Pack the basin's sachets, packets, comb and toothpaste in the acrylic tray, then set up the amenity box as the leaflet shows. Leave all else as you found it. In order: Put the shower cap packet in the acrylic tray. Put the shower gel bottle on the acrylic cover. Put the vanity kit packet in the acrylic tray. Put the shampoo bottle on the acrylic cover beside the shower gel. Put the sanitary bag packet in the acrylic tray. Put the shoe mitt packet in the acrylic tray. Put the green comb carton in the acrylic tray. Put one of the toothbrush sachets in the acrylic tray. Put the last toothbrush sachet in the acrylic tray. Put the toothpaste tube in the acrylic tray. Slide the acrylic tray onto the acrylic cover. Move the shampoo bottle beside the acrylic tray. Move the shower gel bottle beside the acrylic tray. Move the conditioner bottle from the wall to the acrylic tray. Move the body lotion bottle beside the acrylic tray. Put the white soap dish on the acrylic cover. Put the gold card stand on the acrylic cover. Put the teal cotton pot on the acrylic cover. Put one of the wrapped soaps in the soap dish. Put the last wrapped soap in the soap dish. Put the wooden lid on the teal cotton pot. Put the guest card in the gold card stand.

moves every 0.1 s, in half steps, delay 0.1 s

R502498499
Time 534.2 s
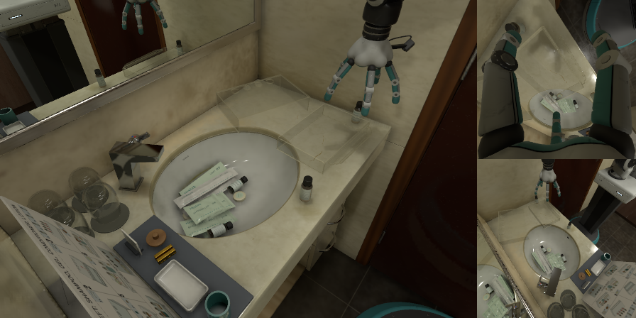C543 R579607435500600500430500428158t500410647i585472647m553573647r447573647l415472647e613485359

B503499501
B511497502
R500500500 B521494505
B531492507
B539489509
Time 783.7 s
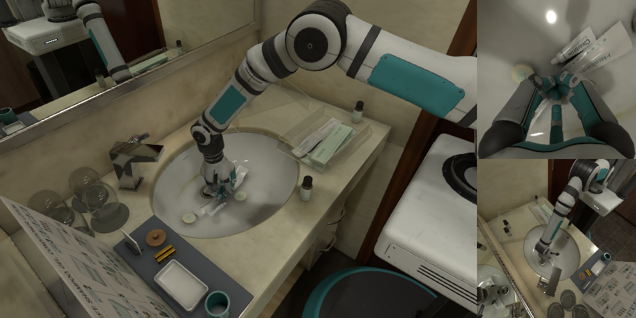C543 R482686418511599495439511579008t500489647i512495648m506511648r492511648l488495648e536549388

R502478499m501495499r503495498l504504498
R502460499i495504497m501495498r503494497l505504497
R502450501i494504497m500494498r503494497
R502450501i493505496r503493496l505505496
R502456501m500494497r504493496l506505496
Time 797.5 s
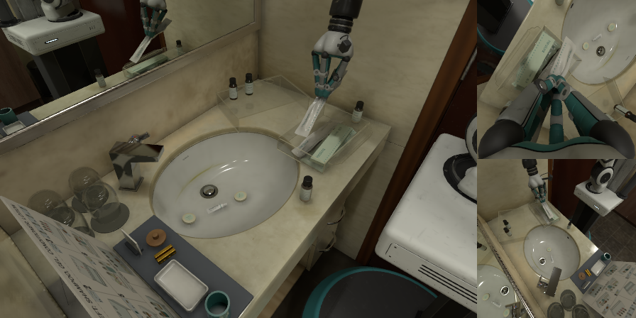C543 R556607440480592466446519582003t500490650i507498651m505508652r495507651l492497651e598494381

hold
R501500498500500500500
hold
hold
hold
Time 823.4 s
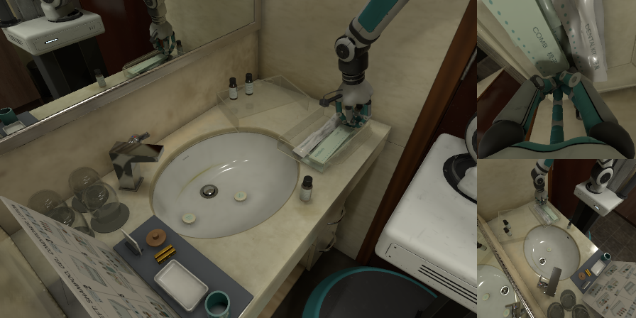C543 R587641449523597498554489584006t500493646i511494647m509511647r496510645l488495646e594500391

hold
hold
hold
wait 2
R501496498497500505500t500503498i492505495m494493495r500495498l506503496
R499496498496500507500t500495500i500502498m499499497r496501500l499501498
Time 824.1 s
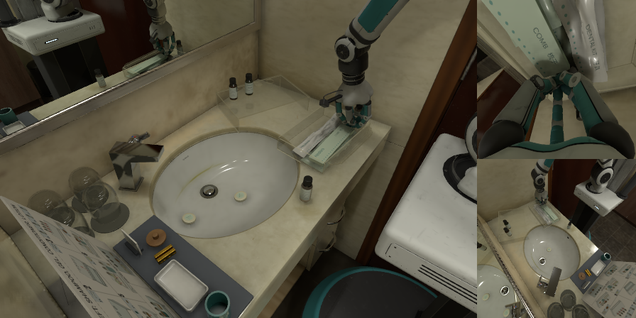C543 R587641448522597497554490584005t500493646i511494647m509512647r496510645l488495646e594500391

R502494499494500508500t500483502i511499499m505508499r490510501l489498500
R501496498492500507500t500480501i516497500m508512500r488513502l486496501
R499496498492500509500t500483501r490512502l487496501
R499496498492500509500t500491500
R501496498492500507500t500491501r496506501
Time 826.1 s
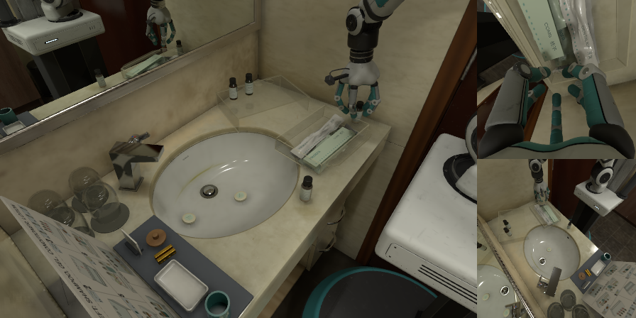C543 R585628446512599488554504584043t500470647i527491647m518524647r483524647l472491647e599495384

hold
hold
hold
hold
hold
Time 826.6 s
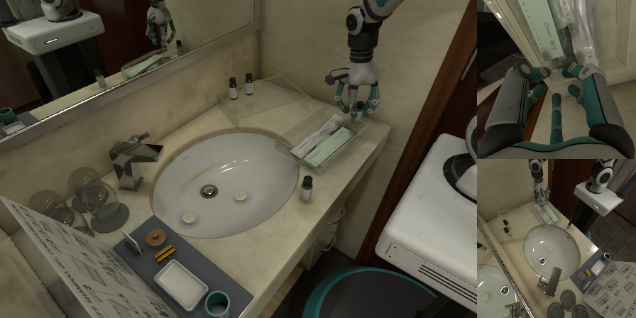C543 R585628447512599488554504584043t500470647i527491647m518524647r483524647l472491647e599495384

hold
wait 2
Rt500499500i502499500m500501500r499500500l498500500
Rt500489503i515495504m506509503r493509503l484495505
Rt500471505i541487504m519526505r481526505l459487504
Rt500452502i563480495m529540502r471540502l438480495
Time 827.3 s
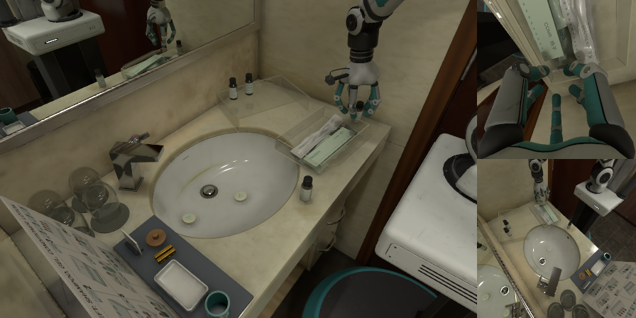C543 R585628447512599488554504584055t500464649i535488650m521528649r479528649l464488650e599495384

Rt500455498i568478480m529540497r471540497l433478480
Rt500469494i546485479
Rt500485495i523492485
Rt500494498i510497492m503504498r497504498l491497492
Ri505498495l495498495
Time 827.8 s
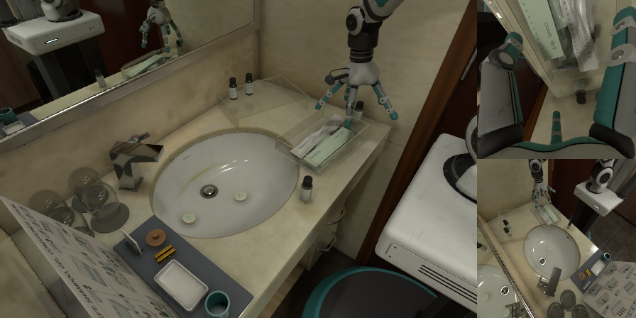C543 R585628447512599488554504584158t500411647i609465633m552572648r448572648l391465633e599495384

Rt500499500
R501498498500498500500t500506500m499499499r501499499
R500498492501488502500t500510500m497496500r503496500
R497500484500476506500t500512500m495494500r505494500
R494500473501460510500t500510500m494492500r506492500
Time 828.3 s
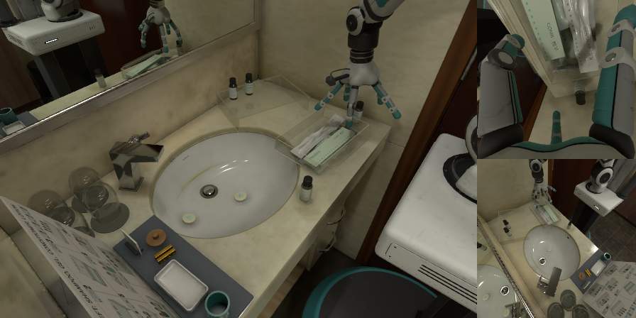C543 R585628445511599489546505588150t500420647i609464633m550569647r450569647l387463629e599495383

R492500465501448512500t500507500m494492500r506492500
R489500457503438512500t500505500m494491500r506491500
R489500455504432513500t500504500m494491500r506491500
R489500455504430513500t500504500m494491500r506491500
R489500455505430511500t500506500m494492500r506492500
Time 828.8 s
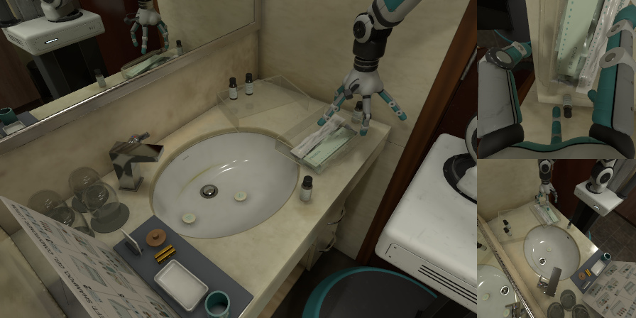C543 R582628435504600496491504599122t500429647i608464633m540555647r460555647l387463629e602491372

R489500455507430510500t500507500m494491500r506492500
R489500455507432510500t500507500m494491500r506491500
R492500459507438508500t500507500m494491500r507491500
R492500465507448504500t500508500m493491500r507491500
R493500471505466503500t500508500m493491500r507491500
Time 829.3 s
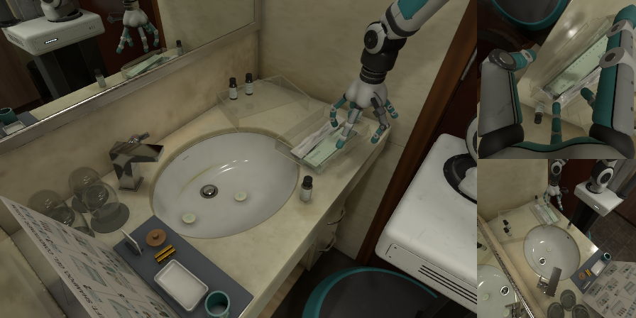C543 R579628425497600503440496580097t500439647i608464633m532544647r468544647l387463629e604488363

R495500475501484502500t500508500m493491500r507491500
R495500485501494502500t500508500m493490500r507490500
R498500494t500510499m493490499r507490499
Rt500511499m496495499r504495499
Rt500511500m496495500r503495500
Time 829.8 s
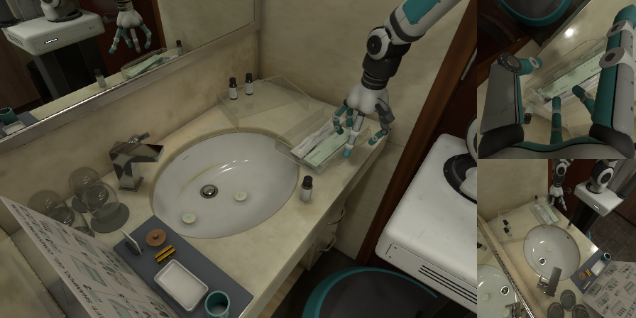C543 R577629420496600504431494572063t500454646i608464633m521529647r479529647l387463629e606488358

Rt500511500m498497500r502497500
Rt500502500m499499500r501499500
Rt500503499i503499497m497496499r503495499l503501503
Rt500501500i504499496m499499500r501499500l500501500
Rt500504500l499500500
Rm501501500
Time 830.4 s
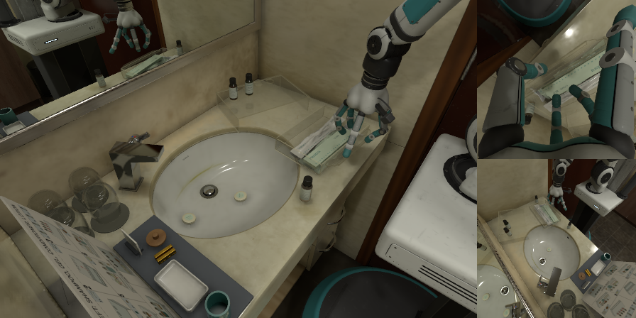C543 R577629420496600504431494572050t500463646i608465633m518525646r482525646l389464630e605488358

R501512502t500501500m500500499r500500499
R499528504t500503499i503499497m498497499r502497499l503501503
R498542507500498500500t500501500i504499496m500501500r500501500l501500500
R499546504t500501500m500499500r500499500l501500500
R501540502t500504499i502499498m498498499r502498499l503501503
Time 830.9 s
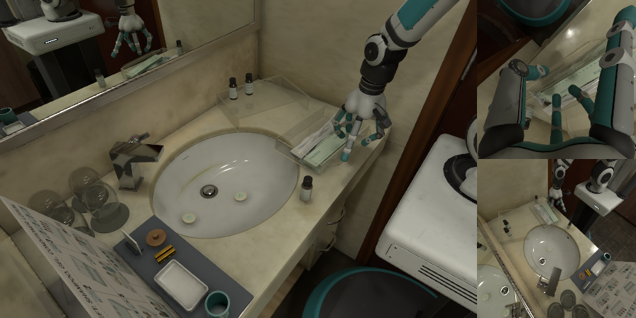C543 R577635421496600504430494572047t500467646i608465633m518525646r482525646l389464630e602489367

R502530499500500500500i499500501m498497499r502497499l504501504
R502516499t500500501i506498494m501502501r499502501l498500499
Ri506498494
Ri504499497
hold
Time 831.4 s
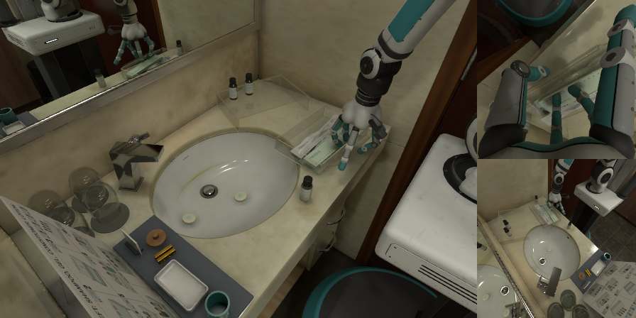C543 R577641422496600504430494572046t500468646i609464632m518525646r482525646l388464630e600491372

Ri504499496
R500500500t500502500i502499498m499498500r501498500
Rt500506500m497495500r503495500
Rt500509500m495493500r505492500
Rt500511500m494491500r506491500
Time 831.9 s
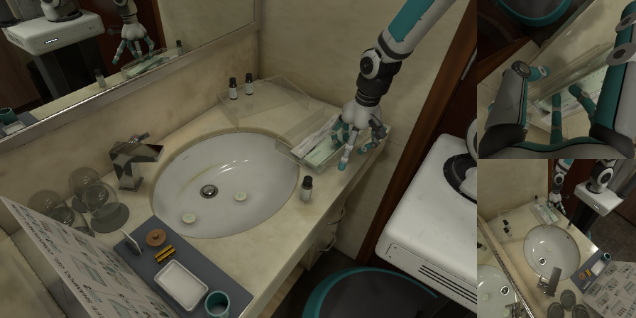C543 R577641421496600504430494572044t500470647i613463629m518525647r482525647l387464629e600491372

Rt500502499m499498499r501498499
Rt500506496i498501501m497496497r503496497l502500501
Rt500512492i496502504m494492494r506492494l505501504
Rt500515491i494502505m493490493r507490493l506502505
R502498499i494502505m494490494l506502505
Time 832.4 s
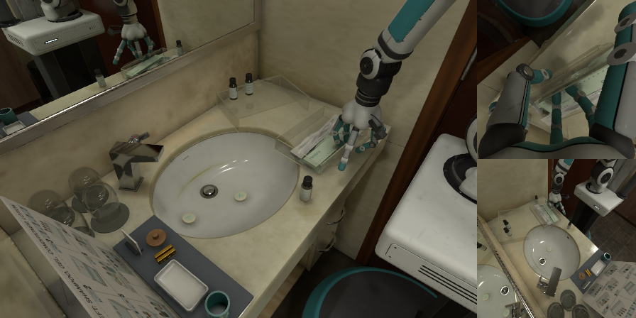C543 R577641421496600504430494572032t500476646i610464631m514520646r487519646l390464632e600491372

Rt500514493i494502505r506489494l506502505
Ri494502505m494489495r506489495l506502505
Ri494502504l506502504
Ri494502504l506502504
Ri495501503l507502504
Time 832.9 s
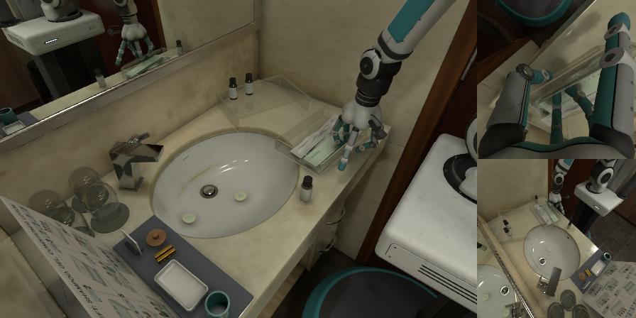C543 R577641421496600504430494572031t500476645i602467638m513519645r487519646l398467638e600491372

Ri494502503r505489494l507502504
hold
Ri495502503m495489494l505502503
Ri495502503l504501502
hold
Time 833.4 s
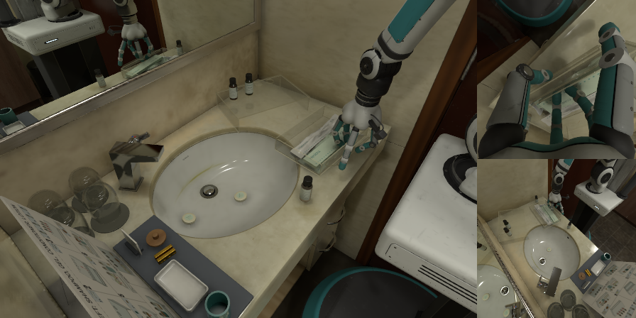C543 R577641421496600504430494572031t500476645i593470643m513519646r487519646l408470644e600491372

hold
hold
R482498503500502500500
R462498505500506500500r505488494l501501500
R451498504500510500500
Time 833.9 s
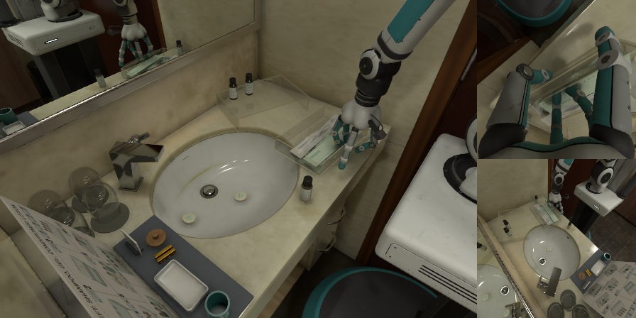C543 R575641422496600504431495572031t500476646i590471645m513519645r487518645l410470645e598491373

R448498501500514500500
R448498499501516502500
R448498499501518502500t500515493m497489495
R450498500501518502500
R448498501500518500500
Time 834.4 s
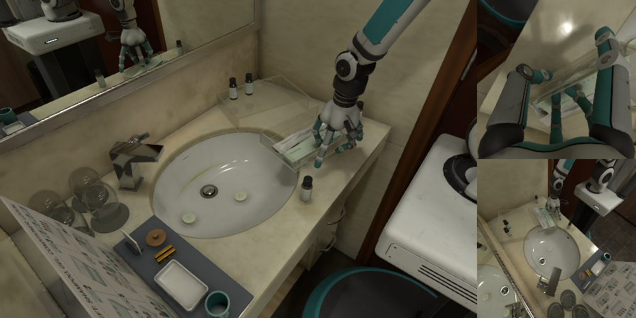C543 R562641422497600504441495581031t500476646i590471645m512519645r486518645l411471645e593493374

R449498505500518500500
R451500512501518502500
R460498520501514502500
R469498524501508502500
R484500515
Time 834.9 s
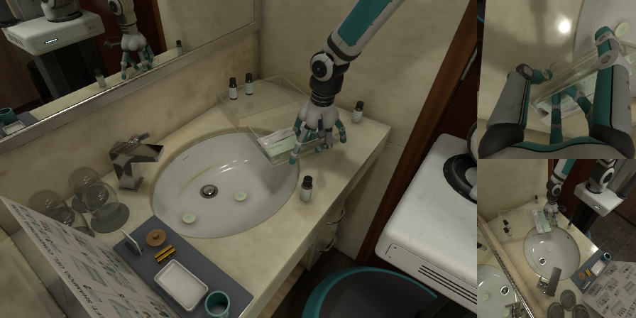C543 R548641425498600505455495589030t500475646i590471645m513519645r486518645l411471645e586496377

R497498505m498489495
hold
hold
hold
hold
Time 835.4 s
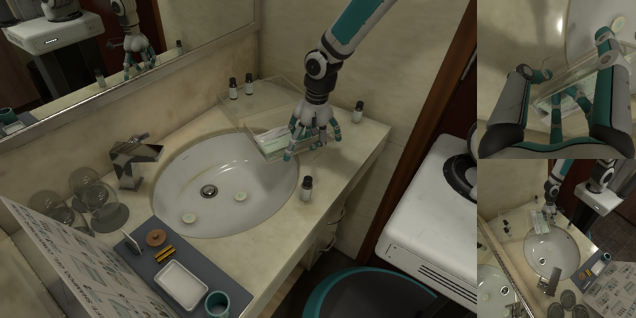C543 R547641426498600505456495590030t500475646i590471645m513519645r486518645l411471645e586496378

R497498509500498500500t500516492m498488495r504490495
R491498519500496500500
R486498529500496500500
R484498536
R481498541
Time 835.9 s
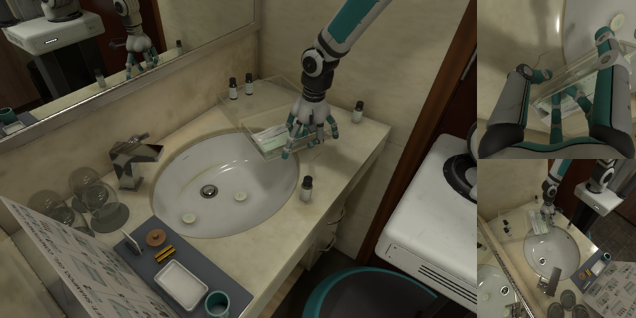C543 R544641431498600504454495589030t500475646i590471645m513518645r486518645l411471645e584498381

R480498546
R479498550
R478498552
R474498554
R474498552
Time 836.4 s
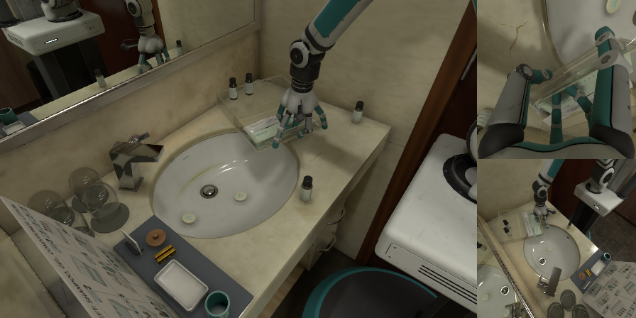C543 R538641444498600504454495589030t500475646i590471645m514518645r487518645l411471645e580503388

R480498544
R485498536
R492498521
Rm498489495r502489495
hold
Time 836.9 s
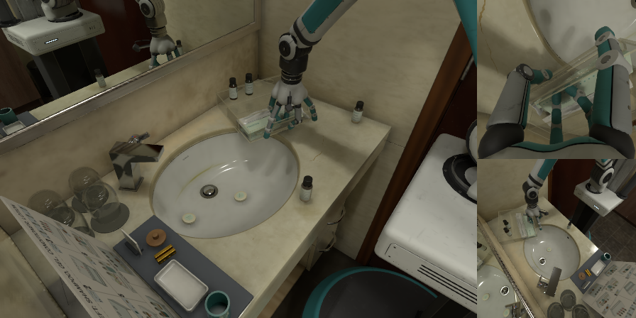C543 R534641453498600504454495589030t500475646i590471645m514518645r487518645l411471645e577506392

hold
Rt500513494m498491496r502491496
Rt500505498m499497499r501496499
Rt500499500m501500500r500501500
Rm501500500
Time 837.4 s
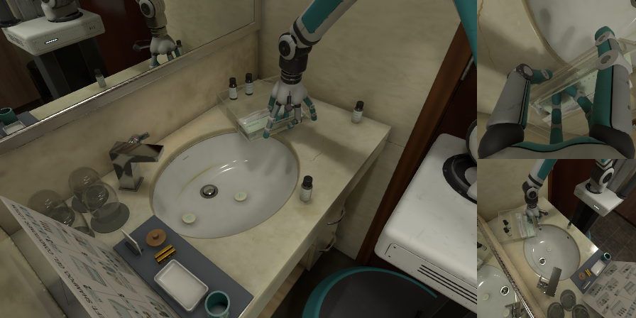C543 R534641453498600504454495589031t500475646i590471645m514518645r487518645l411471645e578506392

Rt500499500m501500500r499501500
Rm501501500
Rt500498500i501500499m502502500r497502500l498499499
Rt500494500i508497496m505506500r495505500l492497496
Rt500494500i513496492m505506501r495506501l485495491
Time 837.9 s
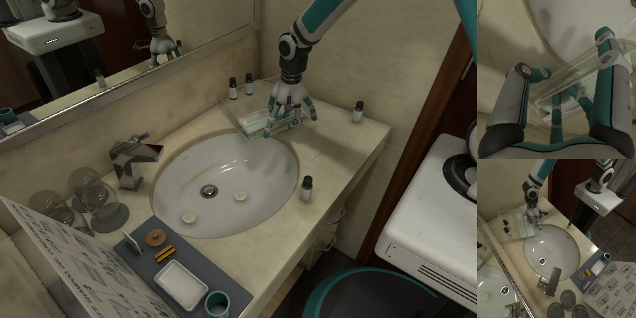C543 R534641453498600505454495589039t500471647i592470644m516522646r484522646l408470644e578506392

Rt500496500i517494489m503505501l484495490
Ri514495490l486495490
Ri510497492
Ri506498495l494498495
hold
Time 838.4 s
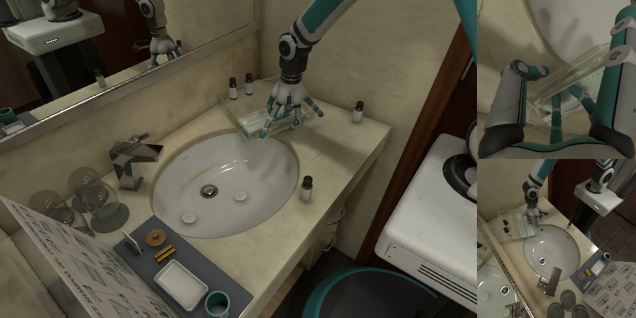C543 R534641453498600505454495589049t500467647i611464631m519526647r481526647l390464631e578506392

hold
Ri501500499
R504496499l499500499
R504484493
R508470485i502499498
R520472461507502504500
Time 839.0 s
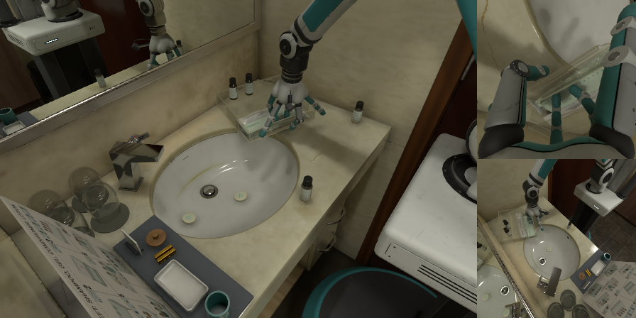C543 R534638451498600505454495589049t500467647i611464631m519526647r481526647l387464629e579504390

R532486438515502508500
R534506432517504509500
R529522441517504509500
R517532466
R509530487505500503500
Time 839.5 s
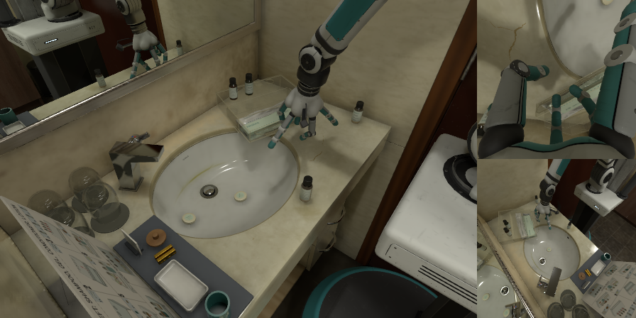C543 R541641438491598518457480588049t500467647i613463629m519526647r481526647l387464629e584497380

R504520499
R502506499500500500500
hold
hold
R496500514t500499500m501501500r499502500
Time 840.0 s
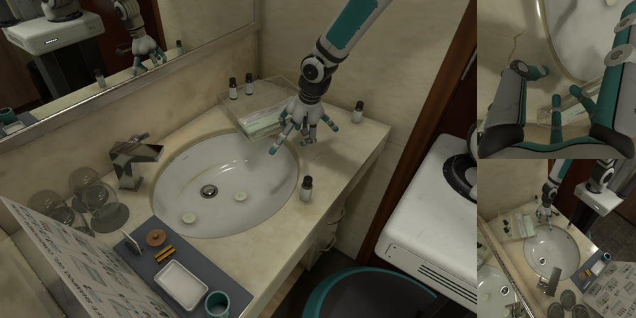C543 R541643438491598519457479588049t500467647i613463629m519526647r481526647l387464629e583498381

R488500531t500495500m503504500r497504500
R483502541t500492500m505507500r495507500
R481500543t500490500m507511500r493510500
R482500545t500492500m508513501r492512500
R483500542t500495500m507512501r493511500
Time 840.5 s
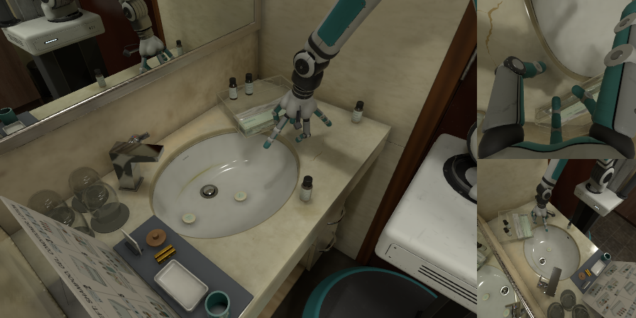C543 R537644447491598518457479588068t500456647i613463629m525533646r475534646l387464629e580502386

R487500535m506510500r495509500
R491500526m504508500r498505500
R493498519
R494498514m501504501
R495498512m500503501r501500501
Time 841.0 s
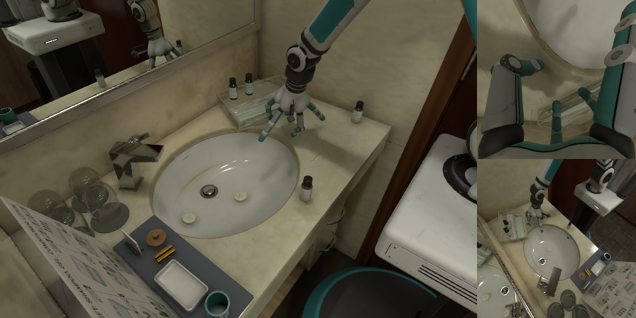C543 R534644454491598519457479588081t500454647i613463629m530540646r471540646l387464629e579504390

R497500511m499502501r501498501
Rm498501501r502497501
Rm498501501
Rr502499500
Rm498502500r501499500
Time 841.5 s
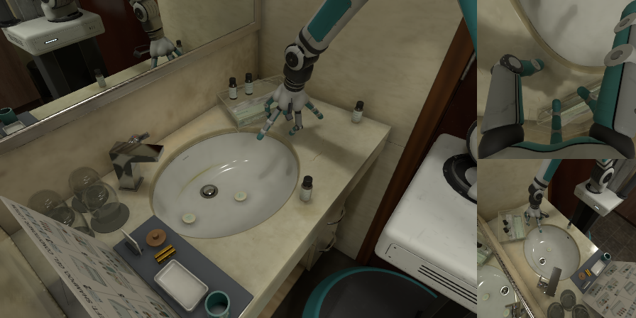C543 R533644455491598519457479588077t500454647i613463629m529538647r473537647l387464629e578505391

Rm498502500
Rm498502500
Rm498502500
hold
R503498497m498501500
R511492482
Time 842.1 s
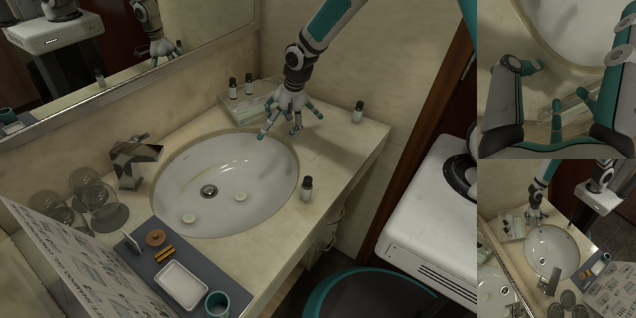C543 R533644455491598519457479588076t500454647i613463629m526539647r473537647l387464629e578505391

R520480463
R526452446m501499500
R529428441m501498500
R525412451
R519410465
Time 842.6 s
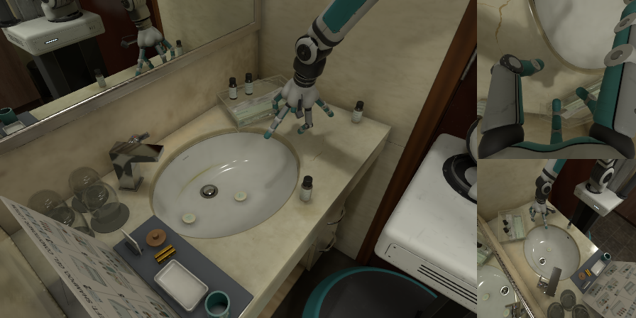C543 R539630443491598519457478588076t500454647i613463629m527538647r473537647l387464629e588495376

R513428480
R509450487
R505474494
hold
hold
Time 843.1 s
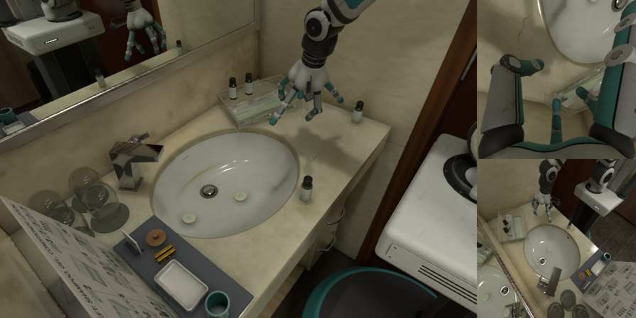C543 R541619440491598519457479588075t500454647i613463629m527537647r473537647l387464629e594491368

hold
hold
Rt500493502i496501504m504505502r496505502l504501504
Rt500483503i488504509m512516503r488517503l512504509
Rt500465502i479507515m521528502r480527502l521507515
Rt500466499i477508514m522529498r479529498l523507514
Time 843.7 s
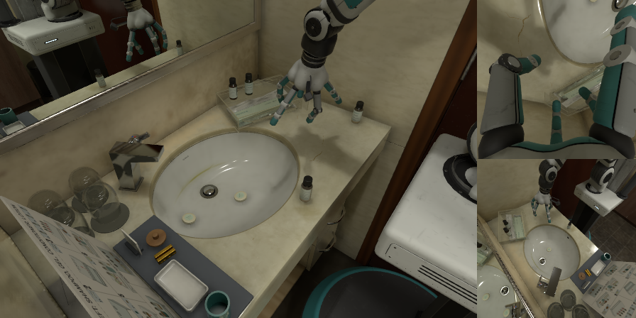C543 R541619440491598519457479588099t500442649i605466635m534547650r466547650l394466635e594491368

Rt500474496m515521496r485521496
Ri491503504l509503504
hold
hold
hold
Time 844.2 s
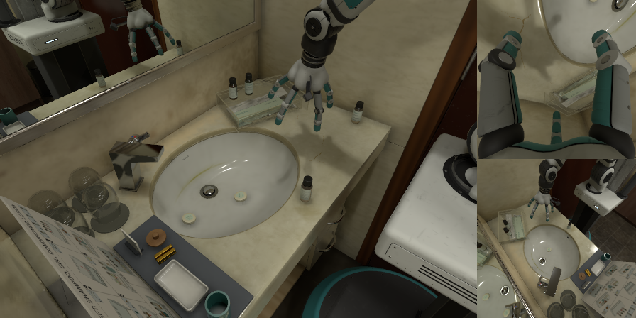C543 R541619440491598519457479588158t500410646i586472647m553573647r448572647l414472646e594491368

R502474499t500508500i497501500m498497500r502498500l503501500
R501446502t500512500i494502500m496494500r504495500l506502500
R489422512499508504500t500512500i491503500m494492500r505492500l509503500
R472414525500516506500t500509500i490503500m494492500r506491500l510503500
R441438553500520508500t500506500i490503500m494492500r506491500l510503500
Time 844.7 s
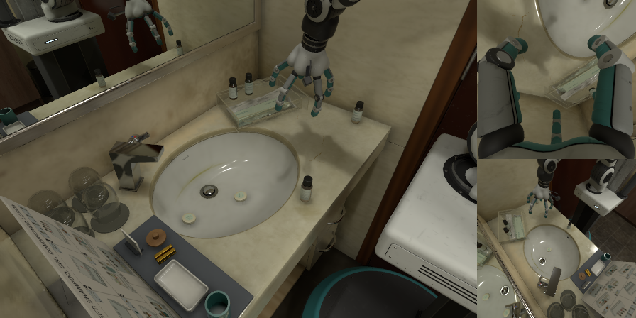C543 R539607442490598519461479590143t500423646i578475647m547565647r452566647l422475647e597489364

R413472578498522509500t500504500i490503500m494492500r506492500l510503500
R398496591498522509500t500504500i490503500m494491500r506491500l510503500
R396498591501522510500t500505500i490503500m493491500r506491500l511503500
R399496590501522512500t500506500i490503500m493491500r506491500l511503500
R401496588501522512500t500507500i490503500m493491500r507491500l511504500
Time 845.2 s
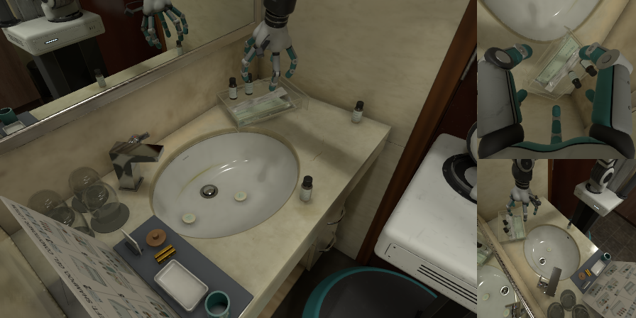C543 R514601463487597521481477596117t500431647i562480647m538553647r462552647l438480647e585496377

R407498582501520510500t500508500i489504500m493490500r507491500l511504500
R417498572501518510500t500508500i489504500m493490500r507491500l511504500
R439498554500512508500t500508500i489504500m493490500r507491500l511504500
R462498534t500508500i489503500m493490500r507491500l511504500
R482498518501502504500t500509500i489503500m493490500r507490500l511504500
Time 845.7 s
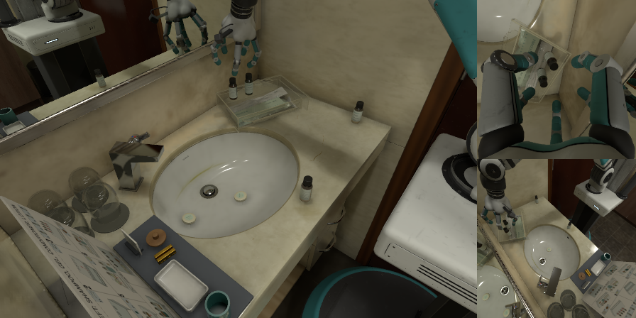C543 R492601482483596522498477597083t500444647i545485647m527537647r473538647l456486647e569513394

Rt500510500i489504500m493490500r507490500l511503500
Rt500511500i489504500m493491500r507490500l511503500
R504496499502500499500t500511500i488504500m493491500r507490500l512503500
Rt500511500i489503500m497495500r504495500l507502500
R502498499t500511500i494502499m497495499r504495499l506502499
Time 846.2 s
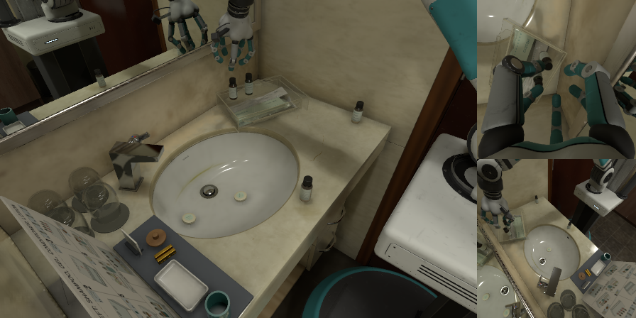C543 R492600483483596523499476597050t500460647i529491647m517524647r482524647l471490647e568513395

Rt500511500i496501499l504502499
Rt500506500i498501499m499498499r501498499l502501499
Rt500503498i492503497m495493497r505493497l508503497
Rt500501500i499500500m499500500r500499500l501500500
R502516499t500502500m501501500l499500500
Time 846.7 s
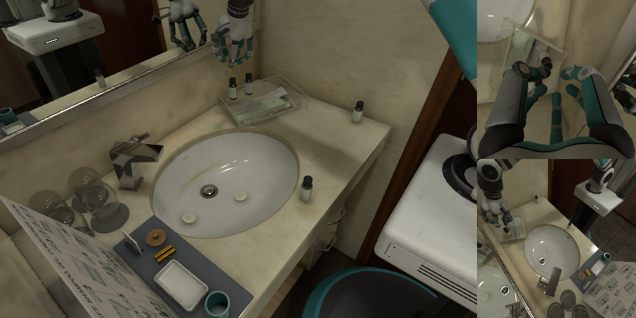C543 R492601483483596523499476597035t500470646i522493645m514519645r486519645l478493645e568513395

R504540501t500506499i495502498m497496498r503496498l505502498
R504564501t500499500i502500501m501502501r499501501l498499501
R504574501t500501501m501501502
R504566499t500503499i497501499m498498499r502497499l503501499
R504544499t500499501i502499501m501501501r499502501l498500501
